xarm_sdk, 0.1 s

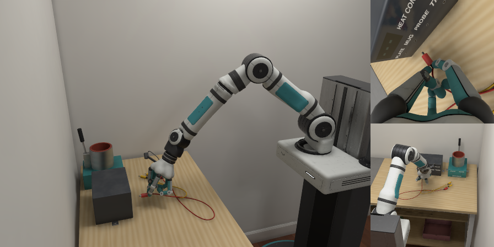R 742 -96 52, 54 11 -84, -84 20 -51, 38, tips 0 28 100, 11 -2 147, 16 22 108, -16 21 108, -10 -1 146. Base. Camera 906 969 773, -26 -89 -37, -96 28 -1
arm.set_servo_cartesian([742.2, -96.2, 51.8, -148.5, 11.5, -96.3])
arm.set_gripper_position(207)
arm.move_thumb(0.0, 28.0, 100.1)
arm.move_index(10.8, -2.4, 147.0)
arm.move_middle(16.1, 21.6, 108.4)
arm.move_ring(-16.0, 21.4, 108.3)
arm.move_little(-10.0, -1.2, 146.3)
base.move(0.0, 0.0, 0.0)

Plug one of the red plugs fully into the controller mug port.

arm.set_servo_cartesian([744.1, -96.5, 50.9, -148.5, 11.5, -96.3])
arm.move_thumb(0.0, 27.9, 99.5)
arm.move_index(3.0, -1.4, 143.1)
arm.move_middle(16.0, 21.9, 108.8)
arm.move_ring(-16.0, 21.6, 108.8)
arm.move_little(-2.4, -0.8, 142.4)
